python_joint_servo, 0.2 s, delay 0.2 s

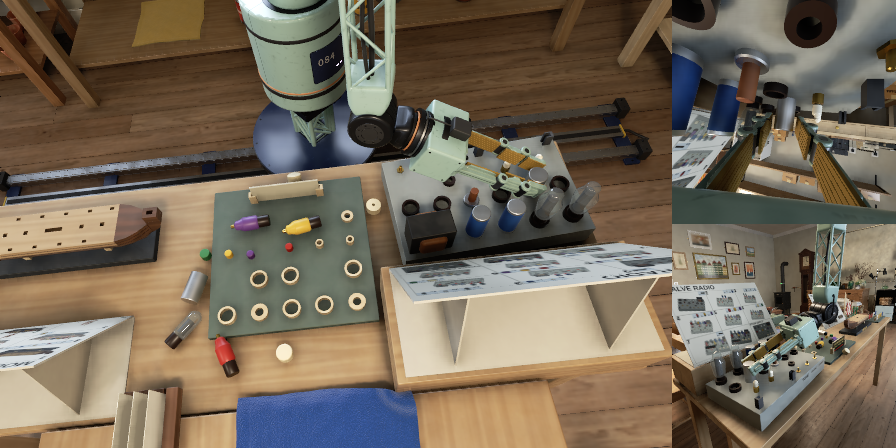R joints 25 47 129 118 66 4, 816 -61 113, 75 55 -37, -59 81 0, 47. Torso joints 11. Base. Camera 963 -644 880, -39 27 -88, 68 73 -8
arm.servo_j([0.433, 0.829, 2.243, 2.053, 1.156, 0.063])
arm.gripper.move(0.047)
torso.move(0.011)
base.move(0.000, 0.000, 0.000)

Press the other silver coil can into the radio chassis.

arm.servo_j([0.483, 0.803, 2.274, 2.000, 1.162, 0.060])
